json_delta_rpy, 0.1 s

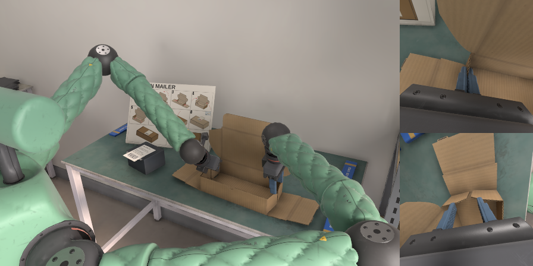R 778 -183 81, 18 5 -98, -94 -28 -18, 49. L 738 84 46, 68 19 -70, 27 -96 0, 2. Camera -16 -739 770, 57 69 -45, 76 -65 -4

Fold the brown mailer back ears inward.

{"right": {"position": {"x": 0.7, "y": -0.7, "z": -2.4}, "rotation": {"roll": -1.1, "pitch": 2.8, "yaw": -0.3}}, "left": {"position": {"x": 0.4, "y": 0.2, "z": -0.1}, "rotation": {"roll": 0.2, "pitch": -0.4, "yaw": -0.1}, "grip": 0.00}}
